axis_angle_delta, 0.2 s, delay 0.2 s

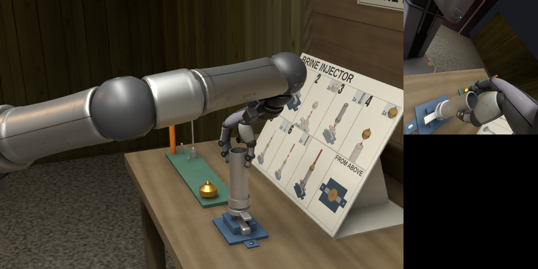R 473 -313 150, 0 0 -100, -11 99 0, 29, tips 13 19 104, 20 60 105, 5 60 105, -8 34 53. Base. Camera -136 -1048 541, 55 77 -34, 80 -59 -4

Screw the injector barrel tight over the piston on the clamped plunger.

position: 0.0 -0.1 0.0; rotation: -0.01 0.00 -1.00 35.1; gripper: 1.4; thumb: 0.1 1.5 -0.4; index: -0.1 -0.9 -0.2; middle: 0.0 -0.9 -0.3; ring: 0.0 0.0 -0.3
base: 0.0 0.0 0.0
